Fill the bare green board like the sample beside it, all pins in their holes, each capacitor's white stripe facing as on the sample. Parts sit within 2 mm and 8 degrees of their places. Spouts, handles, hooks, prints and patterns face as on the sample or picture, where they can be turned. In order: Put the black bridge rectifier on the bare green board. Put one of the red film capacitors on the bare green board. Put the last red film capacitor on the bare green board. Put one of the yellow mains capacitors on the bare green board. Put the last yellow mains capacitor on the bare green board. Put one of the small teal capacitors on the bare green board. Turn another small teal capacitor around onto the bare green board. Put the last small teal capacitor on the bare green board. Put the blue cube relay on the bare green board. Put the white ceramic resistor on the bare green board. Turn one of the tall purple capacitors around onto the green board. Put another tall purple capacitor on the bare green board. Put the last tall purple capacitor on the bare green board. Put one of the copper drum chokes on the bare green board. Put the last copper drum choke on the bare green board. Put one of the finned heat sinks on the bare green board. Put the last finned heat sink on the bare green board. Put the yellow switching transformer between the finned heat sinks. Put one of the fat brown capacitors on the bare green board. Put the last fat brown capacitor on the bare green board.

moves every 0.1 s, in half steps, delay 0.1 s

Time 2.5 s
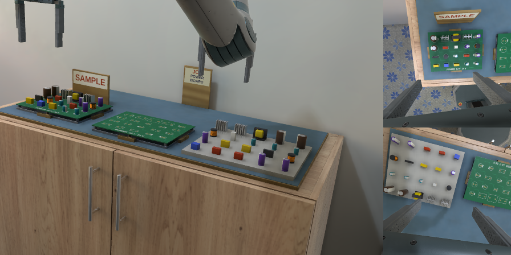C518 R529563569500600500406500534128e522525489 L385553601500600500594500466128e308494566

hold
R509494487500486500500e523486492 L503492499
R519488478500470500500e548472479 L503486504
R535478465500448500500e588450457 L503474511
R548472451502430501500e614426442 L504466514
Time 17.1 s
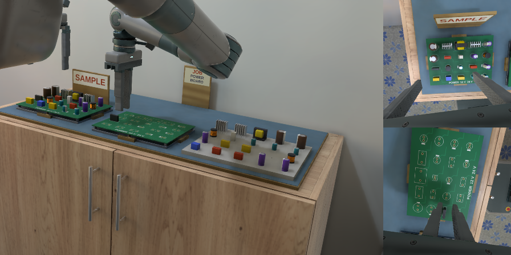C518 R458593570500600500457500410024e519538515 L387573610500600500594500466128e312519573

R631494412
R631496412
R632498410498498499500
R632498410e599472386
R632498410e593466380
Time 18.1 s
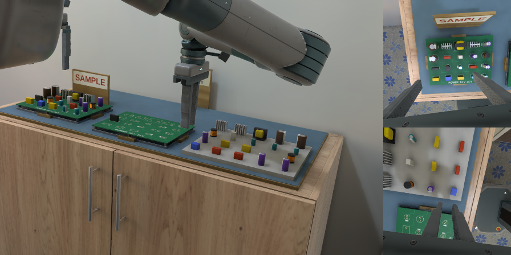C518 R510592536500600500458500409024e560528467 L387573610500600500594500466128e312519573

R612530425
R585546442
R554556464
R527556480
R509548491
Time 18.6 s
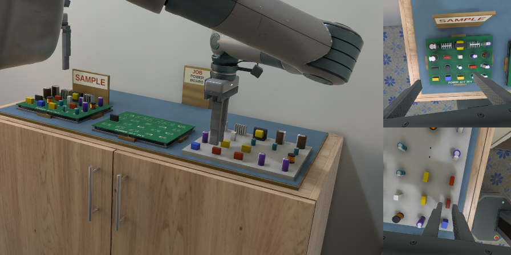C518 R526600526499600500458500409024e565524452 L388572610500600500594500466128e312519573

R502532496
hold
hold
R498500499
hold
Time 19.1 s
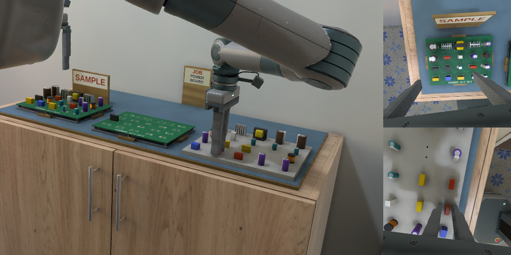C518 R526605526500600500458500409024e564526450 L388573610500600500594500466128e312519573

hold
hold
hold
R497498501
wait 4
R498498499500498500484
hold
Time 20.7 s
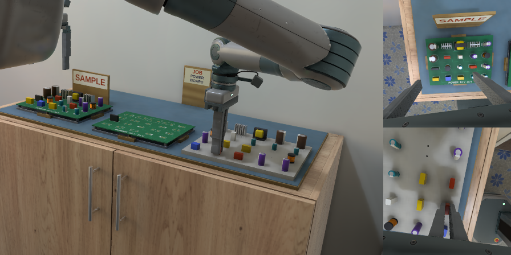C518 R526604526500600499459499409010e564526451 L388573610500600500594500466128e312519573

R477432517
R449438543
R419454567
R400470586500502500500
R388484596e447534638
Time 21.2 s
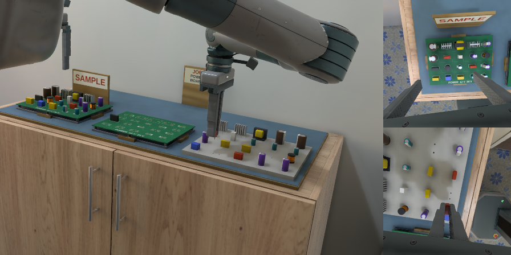C518 R519593533500600500459500409010e562526462 L388572610500600500594500466128e312519573

R384490598
R381494599
R381496599
R380496601
R381498599
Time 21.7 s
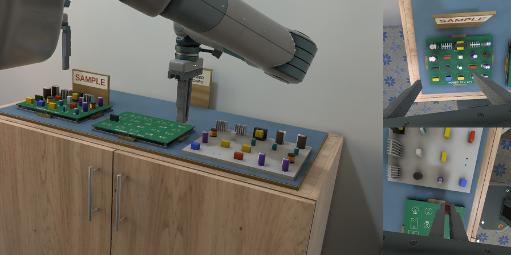C518 R499591550500600499458499409010e552531483 L387573610500600500594500466128e312519573

R382498602
R383500600
R387506597
R396510589503502499500
R415522572
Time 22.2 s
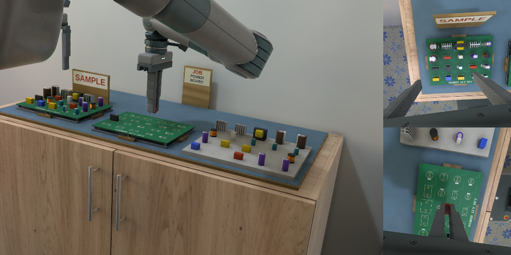C518 R475592571500600499458499409010e529534510 L387573610500600500594500466128e312519573

R437534552
R462540532502500501500
R482538515
R494528503
R498516499
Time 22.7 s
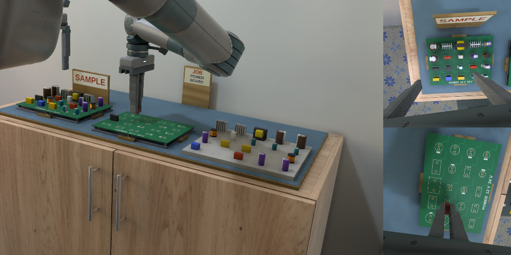C518 R464598580500600499457499410010e520537516 L387573610500600500594500466128e312519573

hold
hold
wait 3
R502498496
R503498495
hold
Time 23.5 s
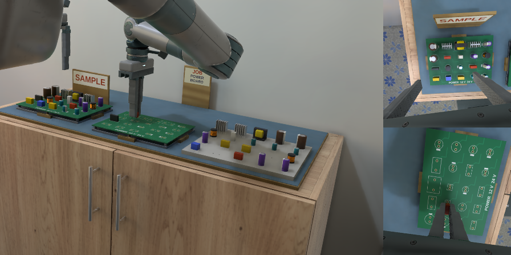C518 R464600580500600500458500409010e520538515 L387573610500600500594500466128e312519573

hold
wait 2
R501500498
R501502498
R503506499
R501510498
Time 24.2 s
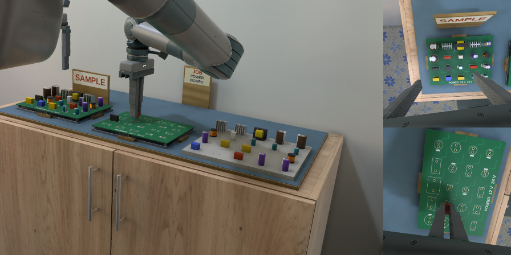C518 R465600580500600500457500409010e520538515 L387573610500600500594500466128e312519573

R501514498
R501514498
R501514498
hold
hold
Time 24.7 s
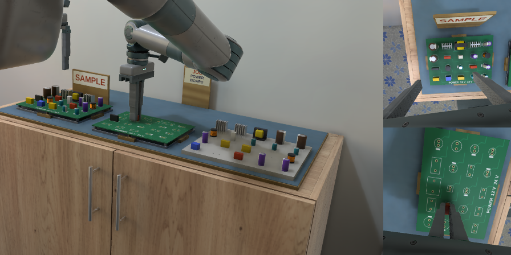C518 R465603580500600500457500409010e519539515 L387573610500600500594500466128e312519573

hold
R499502497500500500514
hold
hold
hold
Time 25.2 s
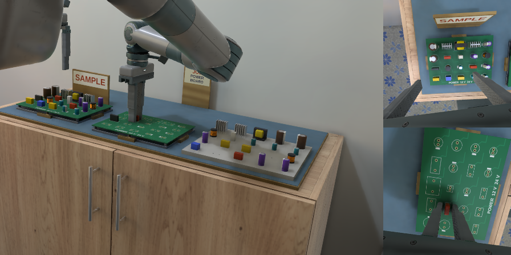C518 R465604580500600500457500410024e519539515 L387573610500600500594500466128e312519573

R502494496
R502482496
R502464496
R505444496
R514434487
R543442464
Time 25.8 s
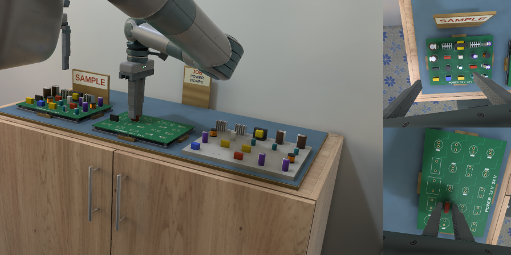C518 R465600580500600500458500409024e520538515 L387573610500600500594500466128e312519573

R572458439
R597474419
R608486411e598488413
R611494406
R613496407
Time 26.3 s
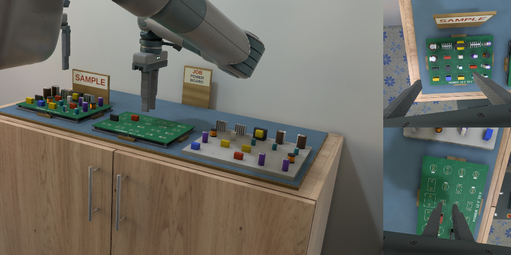C518 R477592570500600500457500410024e533535506 L387573610500600500594500466128e312519573

R613498407
R613498407
R611498406
R611498406
R611498406
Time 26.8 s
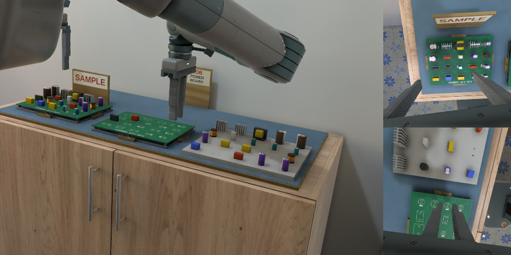C518 R499592553500600500457500410024e550532485 L387573610500600500594500466128e312519573

R611498406
R611498406
R611500406
R610504408
R608512409
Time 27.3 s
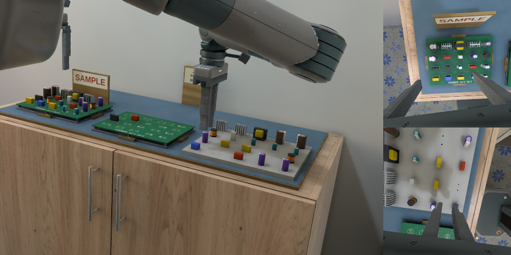C518 R522592534500600500457500410024e564523456 L388573610500600500594500466128e312519573

R599526415
R585540428
R559552450
R534558471
R514552487
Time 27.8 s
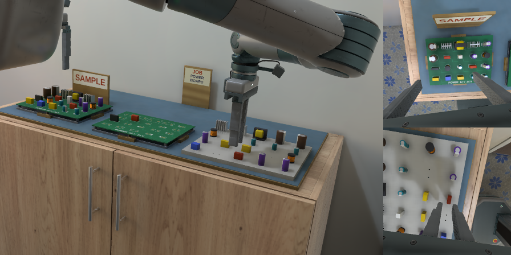C518 R538597520500600500457500410024e567518441 L388572610500600500594500466128e312520573

R503540495
hold
R498510499
hold
hold
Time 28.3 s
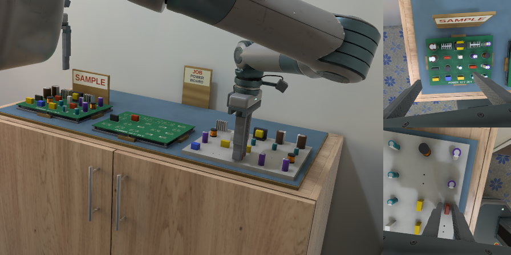C518 R540605519500600500458500409024e567520440 L388573610500600500594500466128e312519573

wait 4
R496498500
hold
hold
hold
R498496499500500500484
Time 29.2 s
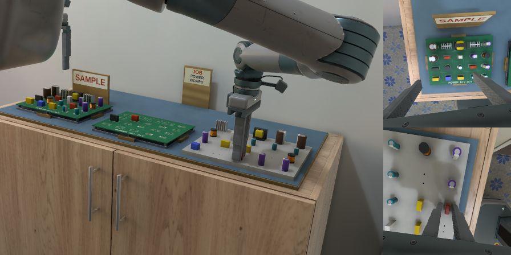C518 R540605519500600500457500409024e567521440 L388573610500600500594500466128e312519573

hold
hold
R498488499
R498476499
R496454500
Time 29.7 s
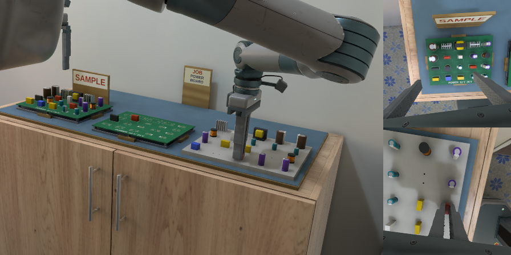C518 R540604519500600500457500409010e567520440 L388573610500600500594500466128e312519573

R492436502e508472507
R472432517e503484527
R442440539
R411456563
R389472578
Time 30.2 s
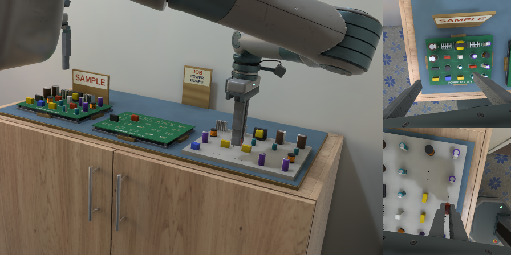C518 R537595521500600500457500410010e568517443 L388572610500600500594500466128e312519573

R378484585
R371492589
R368494590
R368496590
R368498590
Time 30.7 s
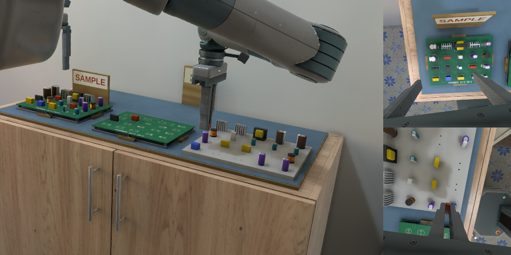C518 R515592537500600499457499410010e561527466 L388573610500600500594500466128e312519573

R368500590
R376506585
R386512579
R409522562
R433536543e447522555
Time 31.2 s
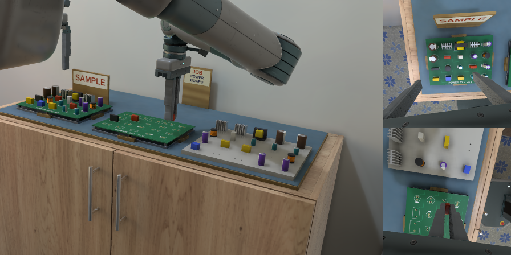C518 R491592554500600499457499410010e546534490 L387573610500600500594500466128e312519573

R461540524
R480538512
R492528502
hold
hold
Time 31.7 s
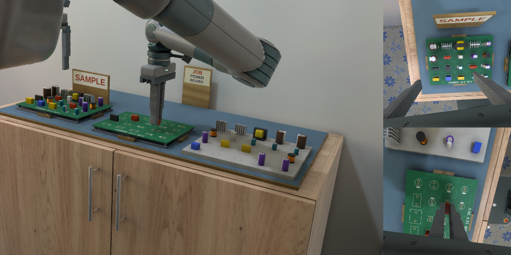C518 R482600560500600499457499410010e538538497 L387573610500600500594500466128e312519573

hold
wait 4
R502498496
hold
hold
hold
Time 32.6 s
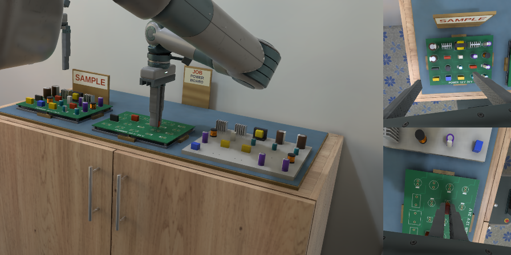C518 R482600560500600500457500409010e539538497 L387573610500600500594500466128e312519573

hold
R501500498
R501504498
R501508498
R501510498
R501512498
R499514497
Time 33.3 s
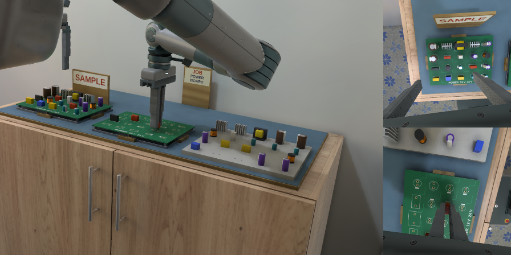C518 R482601560500600500457500410010e538539496 L387573610500600500594500466128e312519573

R499512497
R499508497
hold
hold
R501502498500500500514
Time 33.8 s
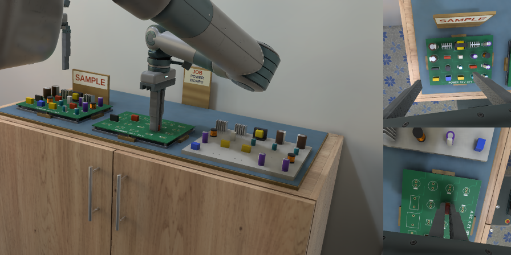C518 R482603560500600500457500409010e538540496 L387573610500600500594500466128e312519573

hold
hold
hold
R499494497
R499480497
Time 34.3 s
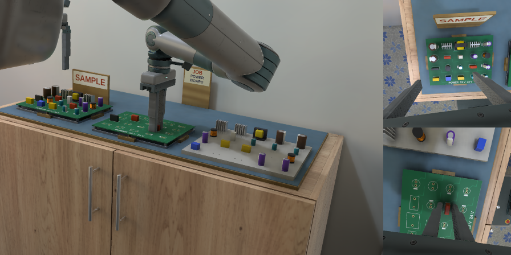C518 R482604560500600500458500409024e538540496 L387573610500600500594500466128e312519573

R501462498
R506442497
R521434491
R554442477
R589460462
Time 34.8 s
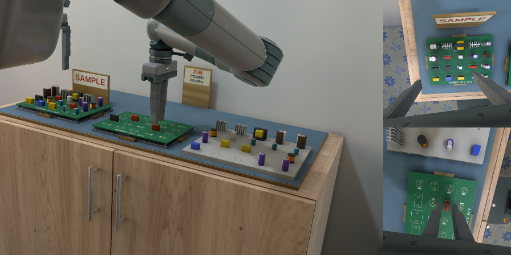C518 R484596560500600500457500410024e540537497 L387573610500600500594500466128e312519573

R618476451
R636486445
R642494441
R644498442
R644504442
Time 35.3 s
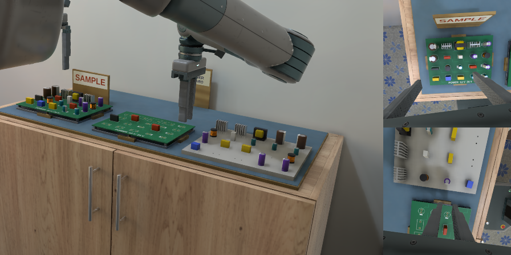C518 R509592550500600500458500409024e555529478 L387573610500600500594500466128e312519573

R638512444
R626526450
R600540459
R564554471
R534558484
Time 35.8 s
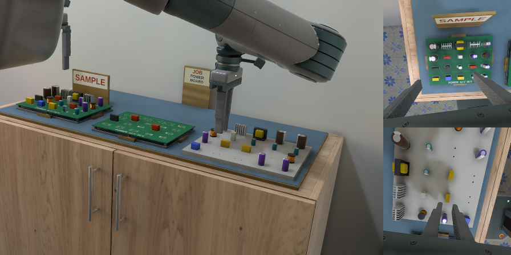C518 R530596542499600500457499409024e562526464 L388572610500600500594500466128e312519573

R513552493
R504538497
R499522497
hold
R498502499
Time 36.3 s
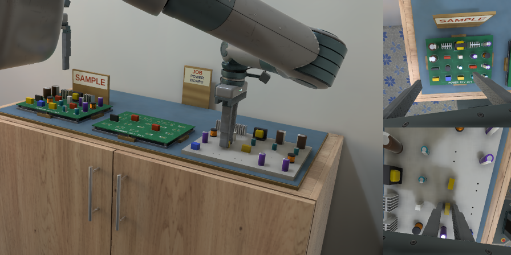C518 R533605540500600499458499409024e561528461 L388573610500600500594500466128e312519573

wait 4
R498496499
hold
hold
R498498499
hold
hold
R498498499500502500484
hold
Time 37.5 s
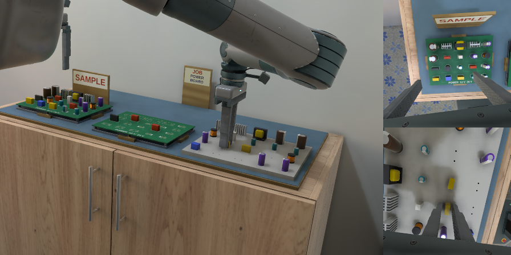C518 R533605541500600500458500409023e561528461 L388573610500600500594500466128e312519573

hold
hold
R498494499500500500497
R498480499500500500506
R498464499
R494442499e510472508
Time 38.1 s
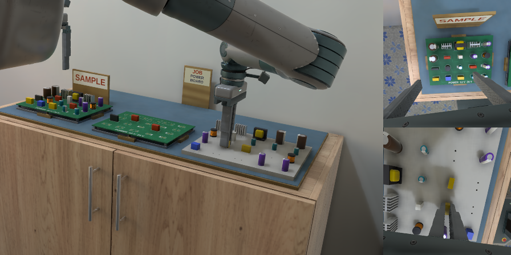C518 R533604541500600499457499410010e561528461 L388573610500600500594500466128e312519573

R480430503e506472517
R448428512
R413436525
R381454533
R362470538
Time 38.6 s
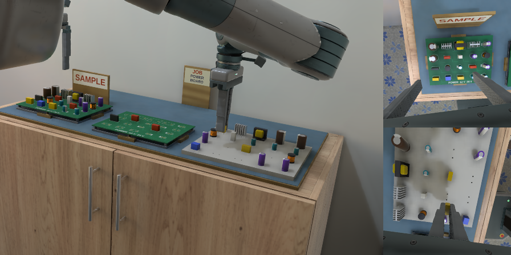C518 R527593542500600500457500410010e562524465 L388572610500600500594500466128e312519573

R354484541
R349490542
R349496542
R349498542
R349498542502498501500
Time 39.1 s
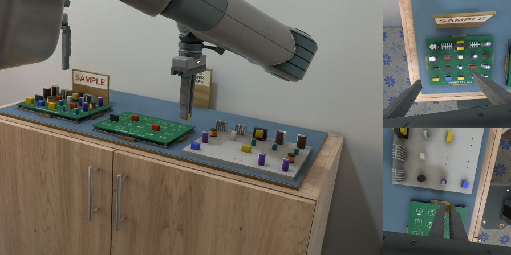C518 R501589550500600499457499410010e552530483 L387573610500600500594500466128e312519573

R349498542
R349498542e411500611
R349498542e408492609
R349500542e401490605
R352506540500500500500
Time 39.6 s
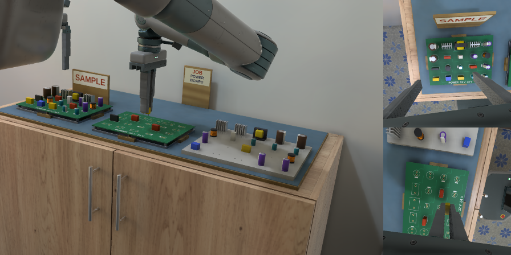C518 R472590559500600500457500410010e535534504 L387573610500600500594500466128e312519573

R366516536
R385526530
R419540519
R450548511
R477546504
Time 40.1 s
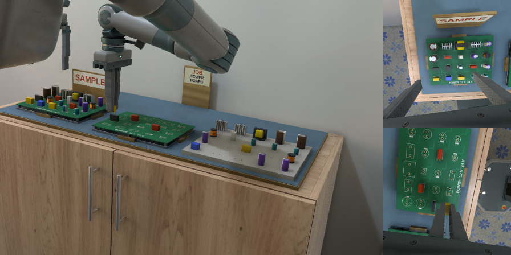C518 R447593566500600499457499410010e516536518 L387573610500600500594500466128e312519573

R493536501
hold
hold
hold
hold
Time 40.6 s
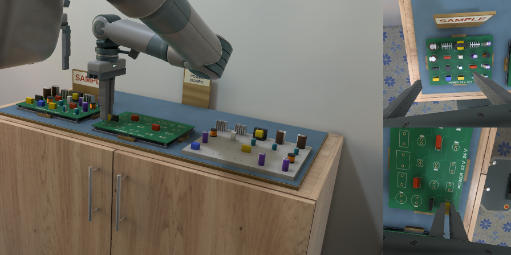C518 R444600566500600499457499410010e514539518 L387573610500600500594500466128e312519573

hold
hold
hold
R502498496
R505498496
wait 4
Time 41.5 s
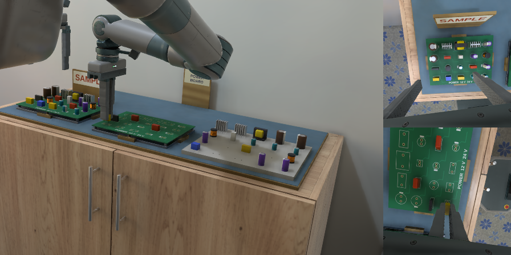C518 R445600566500600500457500410010e514539518 L387573610500600500594500466128e312519573

R501500498
R501502498
R499506497
R499510497
R499512497
R501514498
R501514498
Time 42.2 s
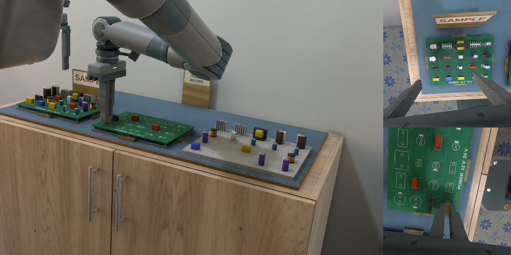C518 R444601566500600499457499410010e514540518 L387573610500600500594500466128e312519573

hold
hold
hold
R502502496500500500514
hold
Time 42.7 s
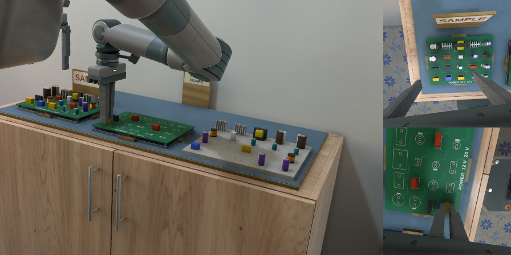C518 R444603566500600500457500410016e513541517 L387573610500600500594500466128e312519573

R502498496
R501486498
R501470498
R504450497
R510436494
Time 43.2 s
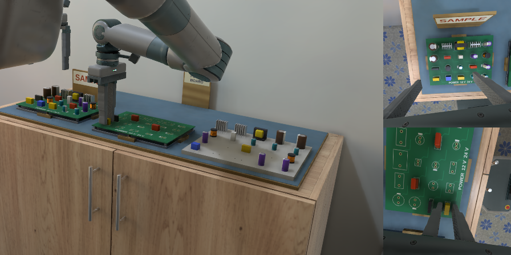C518 R445602566500600499457500410024e514540517 L387573610500600500594500466128e312519573

R541438484
R579452473
R613470462500502500500
R629482457
R635490454500504500500
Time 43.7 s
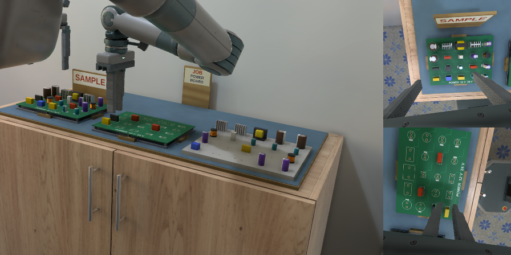C518 R456592563500600500457500410024e526535512 L387573610500600500594500466128e312519573

R635496454
R637498454500504500500
R638498453
R638498453
R638498453500504500500
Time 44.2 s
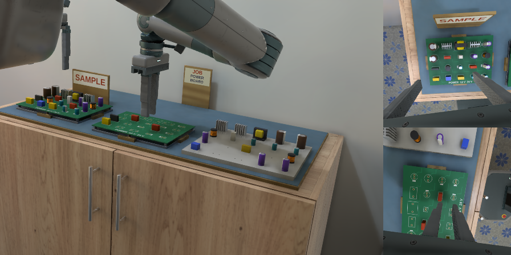C518 R482592555500600500455500411024e545531494 L387573610500600500594500466128e312519573

R638498453
R638498453
R637498454498502499500e562462404
R637498454498504499500e556460407
R637498454
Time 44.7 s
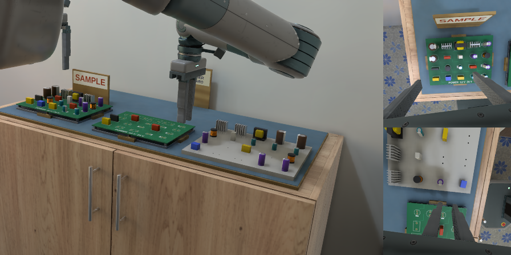C518 R508592546499600500454500411024e558525475 L387573610500600500594500466128e312519573

R636500452
R637502454501504498500
R635508454
R626522458
R613536462
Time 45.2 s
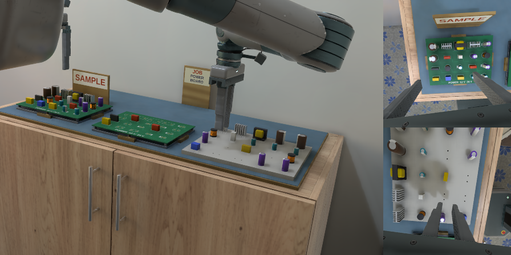C518 R532592539500600500452499412024e564520461 L388572610500600500594500466128e312519573

R582552472
R549560481
R521554491
R507544495
R501526498
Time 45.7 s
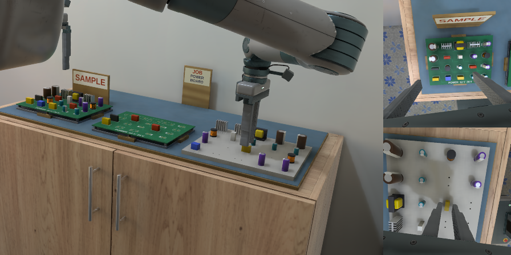C518 R547601534500600500451499413024e566520452 L388572610500600500594500466128e312519573

hold
hold
hold
hold
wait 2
R496498500
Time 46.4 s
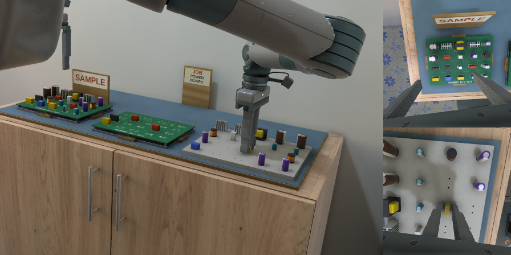C518 R547605534500600500451500413024e566521452 L388573610500600500594500466128e312519573

R495498502
hold
hold
hold
R499498497500500500484
hold
